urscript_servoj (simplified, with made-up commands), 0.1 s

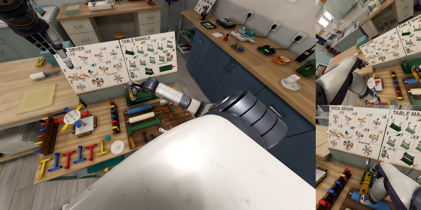R joints 12 33 -23 109 23 -59 63, 566 -185 212, 18 50 -85, 94 -35 0, 49, tips 15 4 125, 15 89 125, 6 45 62, -10 42 56, -22 42 51. L joints 105 18 -78 94 69 -96 73, 563 -6 568, 0 0 -100, -100 0 0, 96, tips 15 12 123, 21 -106 124, 4 -106 125, -13 -107 122, -28 -104 102. Torso joints 910. Base. Head -39 57. Camera 105 -44 782, 42 -34 -84, -63 -78 0
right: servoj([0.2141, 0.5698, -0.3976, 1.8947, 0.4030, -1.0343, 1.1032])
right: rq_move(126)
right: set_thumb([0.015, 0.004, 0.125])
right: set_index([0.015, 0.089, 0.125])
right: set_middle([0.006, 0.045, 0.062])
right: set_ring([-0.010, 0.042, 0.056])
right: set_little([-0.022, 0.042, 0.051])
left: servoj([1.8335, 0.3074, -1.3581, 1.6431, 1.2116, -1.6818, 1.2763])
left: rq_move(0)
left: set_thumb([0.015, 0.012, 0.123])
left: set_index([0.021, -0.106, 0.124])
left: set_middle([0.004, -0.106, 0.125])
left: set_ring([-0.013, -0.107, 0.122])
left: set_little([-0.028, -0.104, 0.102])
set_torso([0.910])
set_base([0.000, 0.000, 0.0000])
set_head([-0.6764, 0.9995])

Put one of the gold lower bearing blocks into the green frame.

right: servoj([0.3466, 0.5784, -0.3889, 1.7878, 0.5049, -1.0544, 1.0348])
right: rq_move(166)
right: set_thumb([0.016, 0.021, 0.124])
right: set_index([0.016, 0.073, 0.125])
right: set_middle([0.006, 0.045, 0.063])
right: set_ring([-0.010, 0.043, 0.056])
right: set_little([-0.021, 0.042, 0.051])
set_base([0.000, 0.000, 0.0002])
set_head([-0.6778, 0.9984])
